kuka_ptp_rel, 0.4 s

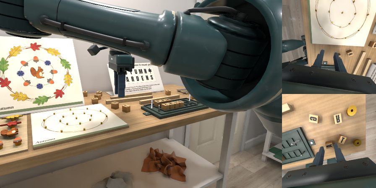R joints 88 53 -82 122 -88 96 -109, 375 -191 45, -1 0 -100, -3 -100 0, 32. L joints 113 58 -103 115 -77 91 -42, 404 243 92, 1 1 -100, 99 -15 1, 32. Torso joints 272. Base. Camera -133 480 234, 83 -49 -25, -51 -86 2

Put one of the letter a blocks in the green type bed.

R: PTP_REL {A1 -2.77, A2 0.24, A3 -1.57, A4 -0.27, A5 -3.40, A6 -2.35, A7 -1.86}
R: GRIP(0.0)
